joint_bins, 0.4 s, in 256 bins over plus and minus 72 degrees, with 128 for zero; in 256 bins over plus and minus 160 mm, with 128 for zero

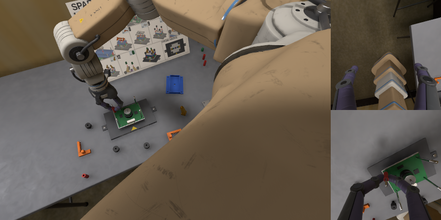R joints 91 16 -118 81 -64 5 -53, 419 -192 70, -2 -1 -100, -87 -50 2, 6, tips 0 -11 145, 0 11 146. L joints 135 61 -137 126 -73 12 -73, 301 396 216, 0 0 -100, 75 -66 0, 126, tips 0 75 146, 0 -74 147. Torso joints 514. Base. Head -54 60. Camera 60 -53 616, 29 -41 -87, -81 -59 0

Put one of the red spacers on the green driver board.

127 127 127 126 129 128 127 9 128 118 132 128 144 135 128 128 128 128 128 128 128 255 128 128 128 128 128 128 128 128 128 128 128 128
